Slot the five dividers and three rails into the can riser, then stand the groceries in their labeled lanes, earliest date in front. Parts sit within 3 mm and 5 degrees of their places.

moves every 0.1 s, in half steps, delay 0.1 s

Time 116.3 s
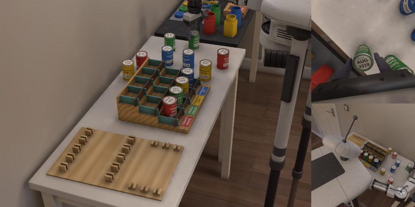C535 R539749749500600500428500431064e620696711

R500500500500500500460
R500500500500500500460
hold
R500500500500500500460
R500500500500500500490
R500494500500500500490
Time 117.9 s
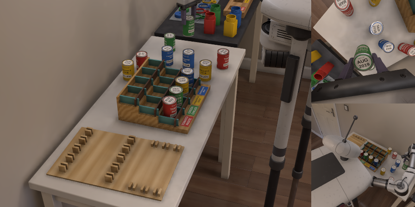C535 R529718723500600500428500431053e616680708

R464482396
R464486396
R461490395
R463492394e455476492
R464496396e450474489
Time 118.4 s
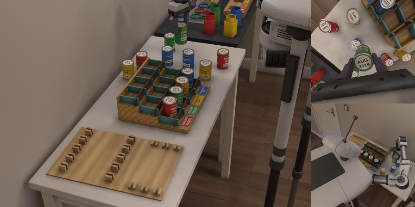C535 R519714694500600500428500431053e607674707

R464498396e443478487
R464500396e438480485
R462500397e434486484
R464500396e420508488
R464502396e417512485
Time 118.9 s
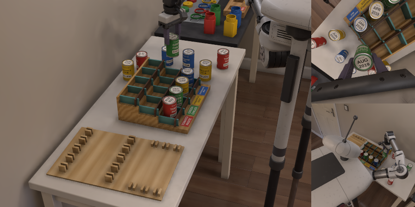C535 R509714666500600500428500431053e591668703

R464506396
R464506396
R464506396e409514467
R464512396e408522463
R464522402
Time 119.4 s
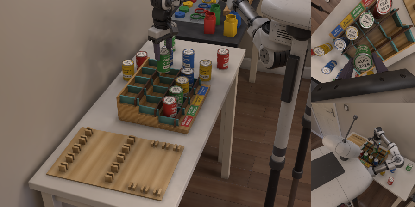C535 R498716637500600500428500431053e568670696

R469528413
R481536443
R491542478
R497528497
R500508500
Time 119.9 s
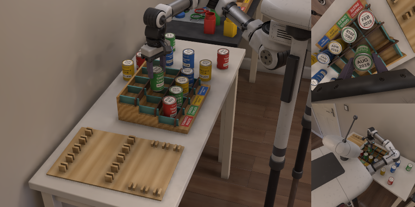C535 R493725621500600500428500431053e553673688

hold
hold
R501514502
R501530502
R501538502
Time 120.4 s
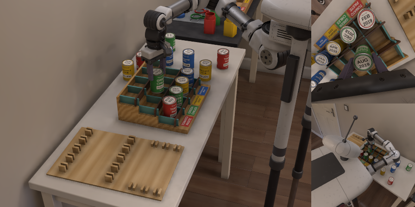C535 R493728621500600499428499431053e552674688

R501538502
R500530500
R500522500
R500510500
hold
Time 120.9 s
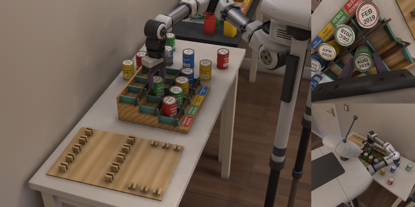C535 R493736621500600500428499431053e552679689

hold
R500502500500500500511
hold
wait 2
R500484500
R499458503
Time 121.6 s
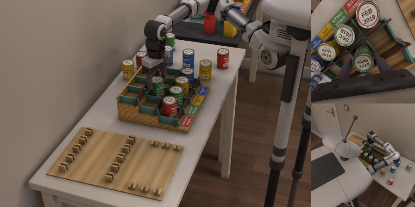C535 R493736621500600500428499431064e552679689

R489436518500498500500
R478428541502494499500
R466436562500492500500
R459454574500490500500
R454472585500490500500
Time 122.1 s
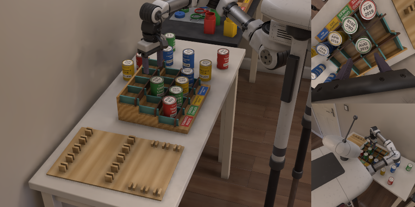C535 R488721629500600500430499428064e554674689

R451484588500488500500
R449492588500488500500
R450500590503488501500
R452506590503488501500
R451514588500488500500
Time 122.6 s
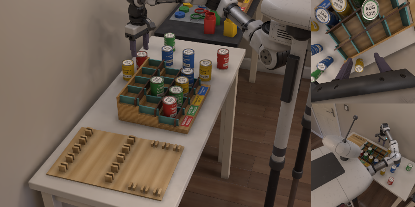C535 R475717654500600499439500421064e555677691

R450526586500488500500
R453540581503490501500
R461556568503492501500
R472572549501494502500
R483572531
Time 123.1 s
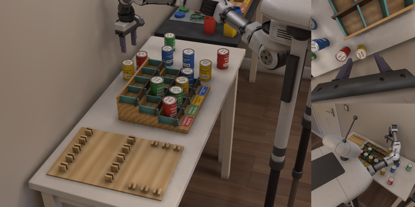C535 R463726676501600499447500415064e550683690

R492560513
R497538503
R500518500
hold
hold
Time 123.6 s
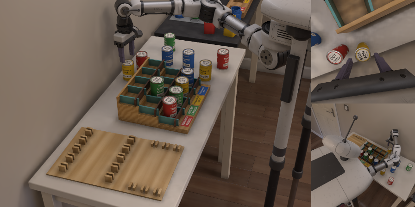C535 R461739680500600499448499415064e549690691

R500522500
R500544500
R500550500
R500542500
R502524499
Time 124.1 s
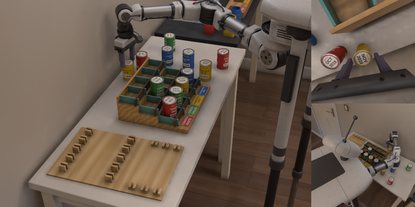C535 R461746680500600500448499415064e550694692

hold
R500502500
hold
hold
hold
